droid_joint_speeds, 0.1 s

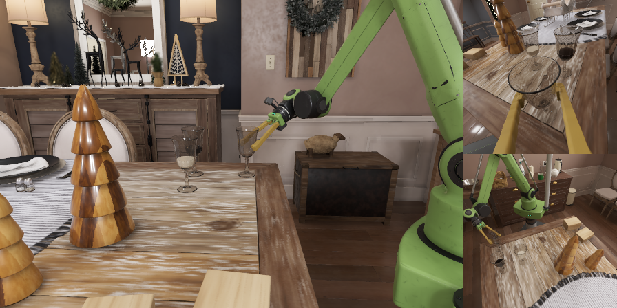R joints 16 29 140 57 94 -94, 699 35 119, 15 83 -54, 98 -18 1, 68. Torso joints 124. Camera -39 771 377, 72 -64 -27, -66 -75 -1

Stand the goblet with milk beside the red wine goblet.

[0.00, 0.00, 0.00, 0.00, 0.00, 0.00, 0.00, 0.000]
